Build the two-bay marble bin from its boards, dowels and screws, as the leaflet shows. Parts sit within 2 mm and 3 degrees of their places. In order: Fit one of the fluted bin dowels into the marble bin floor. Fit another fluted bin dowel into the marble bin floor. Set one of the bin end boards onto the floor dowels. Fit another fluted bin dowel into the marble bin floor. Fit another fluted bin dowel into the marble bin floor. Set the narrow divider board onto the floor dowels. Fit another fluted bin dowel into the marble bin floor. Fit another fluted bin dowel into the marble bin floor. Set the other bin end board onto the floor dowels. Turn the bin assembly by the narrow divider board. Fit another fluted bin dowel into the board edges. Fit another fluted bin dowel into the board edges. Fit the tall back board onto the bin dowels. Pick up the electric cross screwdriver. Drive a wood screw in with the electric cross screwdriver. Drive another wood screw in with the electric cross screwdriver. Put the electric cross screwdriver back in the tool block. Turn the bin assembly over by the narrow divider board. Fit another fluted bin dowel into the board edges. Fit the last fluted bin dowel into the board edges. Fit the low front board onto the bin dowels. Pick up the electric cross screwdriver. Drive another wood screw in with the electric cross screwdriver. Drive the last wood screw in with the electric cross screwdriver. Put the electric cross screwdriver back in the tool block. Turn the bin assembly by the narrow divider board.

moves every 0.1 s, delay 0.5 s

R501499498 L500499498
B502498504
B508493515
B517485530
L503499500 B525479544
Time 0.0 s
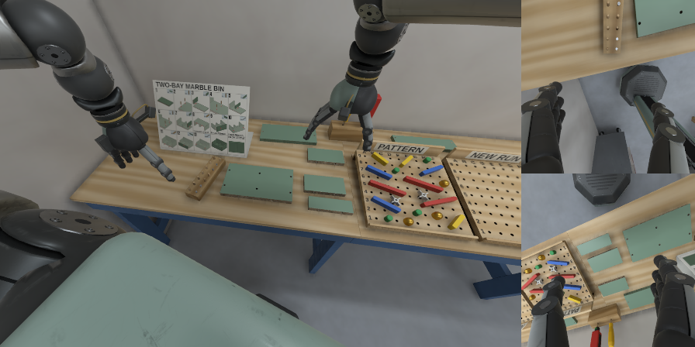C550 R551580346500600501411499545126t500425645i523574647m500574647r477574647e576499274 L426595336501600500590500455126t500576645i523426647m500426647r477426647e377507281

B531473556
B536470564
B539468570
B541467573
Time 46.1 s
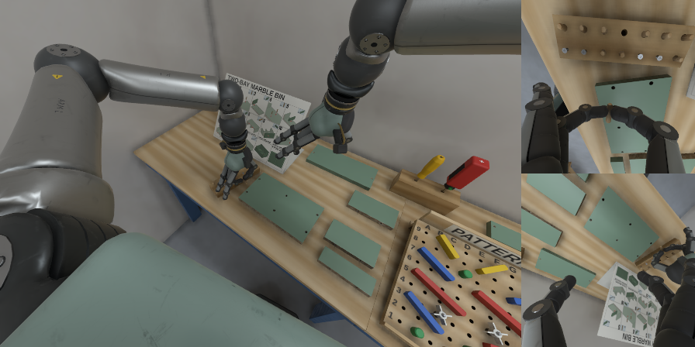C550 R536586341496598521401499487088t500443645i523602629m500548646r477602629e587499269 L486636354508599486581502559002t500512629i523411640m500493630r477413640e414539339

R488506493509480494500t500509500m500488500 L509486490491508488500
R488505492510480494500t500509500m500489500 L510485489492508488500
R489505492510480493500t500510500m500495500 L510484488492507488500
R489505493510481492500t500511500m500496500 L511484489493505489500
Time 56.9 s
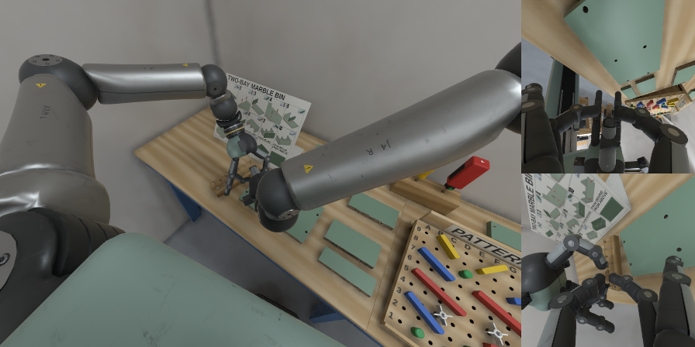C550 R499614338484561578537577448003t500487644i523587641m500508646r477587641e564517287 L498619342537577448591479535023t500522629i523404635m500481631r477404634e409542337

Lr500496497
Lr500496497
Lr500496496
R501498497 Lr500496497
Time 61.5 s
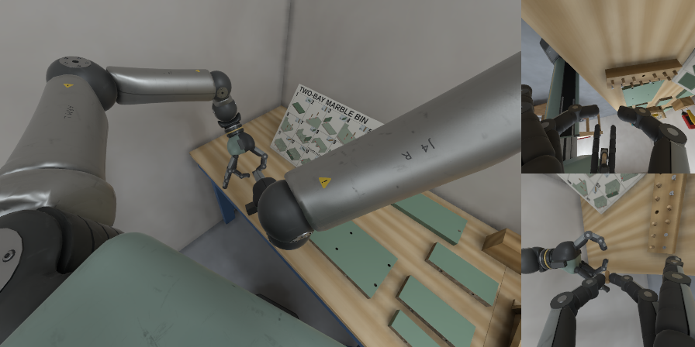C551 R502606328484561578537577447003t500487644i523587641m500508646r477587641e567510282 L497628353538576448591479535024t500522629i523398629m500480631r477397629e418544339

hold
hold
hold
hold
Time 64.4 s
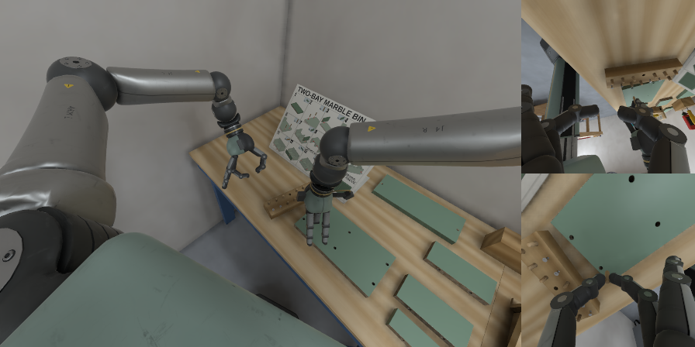C550 R541640322500600500506500400003t500488644i523587641m500508646r477587641e590528283 L495628354537577448591479535024t500522629i523398629m500480631r477397629e416544340

R503508509
R503507508
R502505505
R501503502
hold
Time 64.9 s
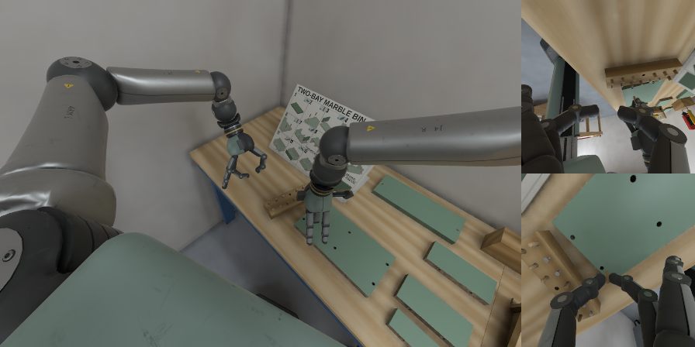C550 R541641323500600500506500400003t500488644i523587641m500508646r477587641e589530284 L495628354537577448591479535024t500522629i523398629m500480631r477397629e416544340

hold
hold
hold
R501500499
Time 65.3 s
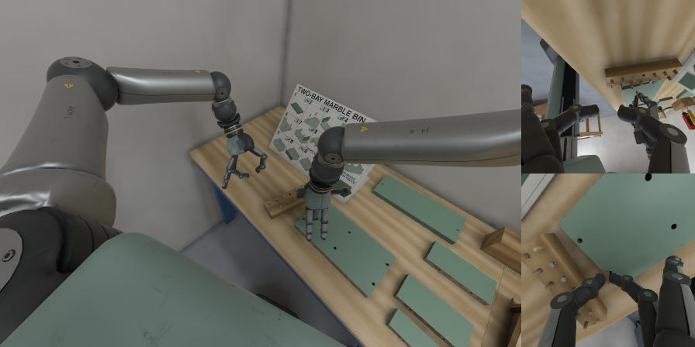C550 R542643327500600500506500400003t500488644i523587641m500508646r477587641e588532285 L495628354537577448591479535024t500522629i523398629m500480631r477397629e416544340

R501501498
R500502498
R500502499
hold
R501501499
R500502498
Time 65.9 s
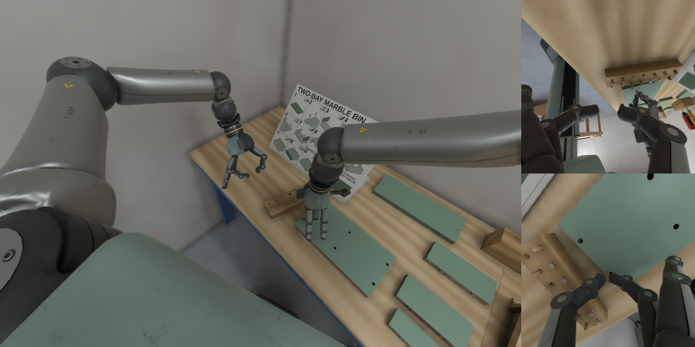C550 R542644327500600500506500400003t500488644i523587641m500508646r477587641e588532285 L495628354537577448591479535024t500522629i523398629m500480631r477397629e416544340

hold
R500501499
R500501499
R500502499
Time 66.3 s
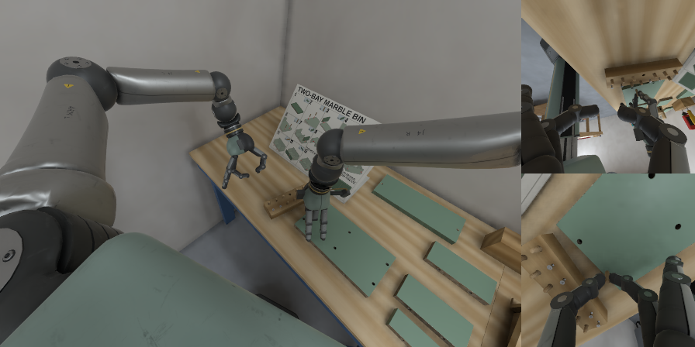C550 R542645327500600500506500400003t500488644i523587641m500508646r477587641e588533285 L495628354537577448591479535024t500522629i523398629m500480631r477397629e416544340

hold
R501501499
R501501498
R500499499
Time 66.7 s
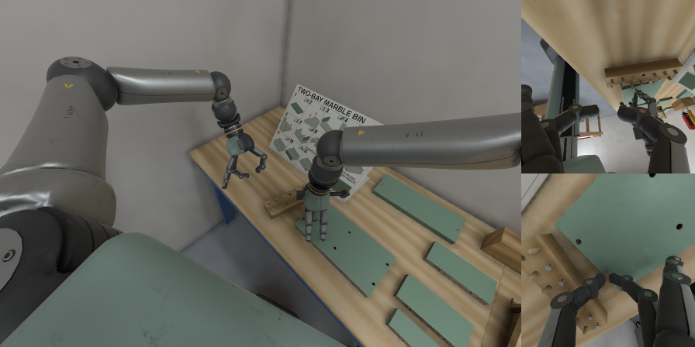C550 R542646327500600500506500400003t500488644i523587641m500508646r477587641e588533286 L495628354537577448591479535024t500522629i523398629m500480631r477397629e416544340

R500499499
hold
hold
hold
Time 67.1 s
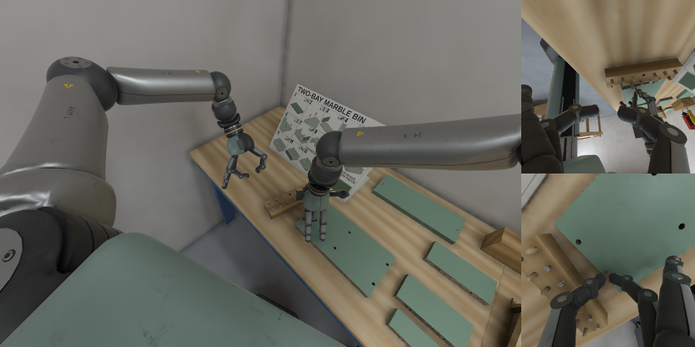C550 R542647327500600500506500400003t500488644i523587641m500508646r477587641e588534286 L495628354537577448591479535024t500522629i523398629m500480631r477397629e416544340

hold
R500499498
R500495498
R501492499
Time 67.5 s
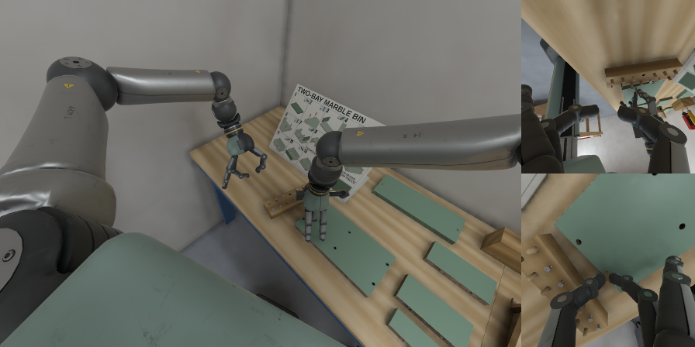C550 R542647327500600500506500400003t500488644i523587641m500508646r477587641e588534286 L495628354537577448591479535024t500522629i523398629m500480631r477397629e416544340

R501492499
R500493498
R499491492
R499489487
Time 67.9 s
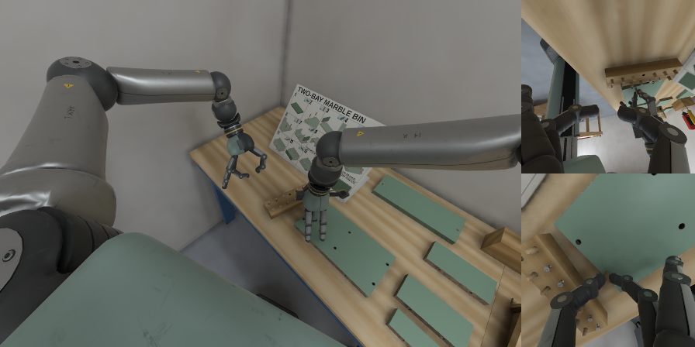C550 R542646327500600500506500400003t500488644i523587641m500508646r477587641e588534286 L495628354537577448591479535024t500522629i523398629m500480631r477397629e416544340

R499490487
R498493490
R499496494
hold
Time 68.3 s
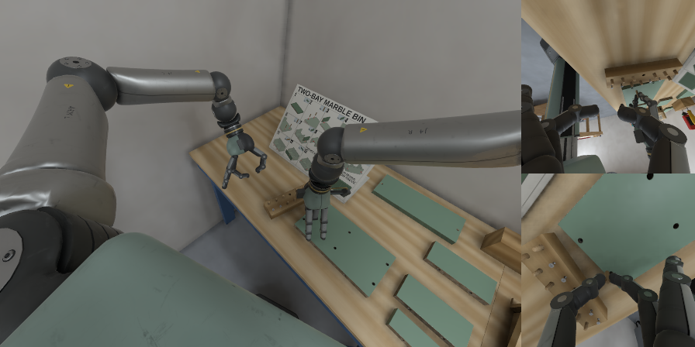C550 R542643326500600500506500400003t500488644i523587641m500508646r477587641e589531285 L495628354537577448591479535024t500522629i523398629m500480631r477397629e416544340

hold
hold
R498503502
R496506505
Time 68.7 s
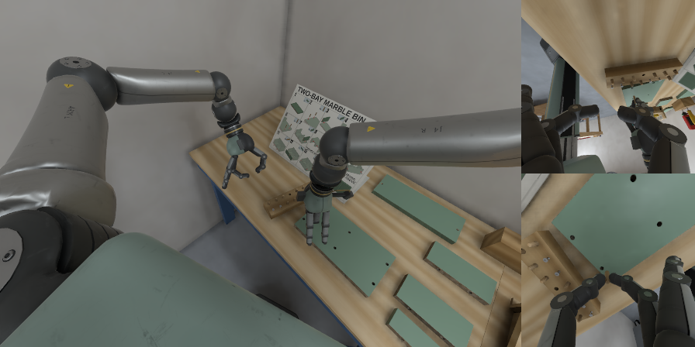C550 R541640322500600500506500400003t500488644i523587641m500508646r477587641e590529283 L495628354537577448591479535024t500522629i523398629m500480631r477397629e416544340

R495508506
R495507505
R497505502
R500503500
R501501499
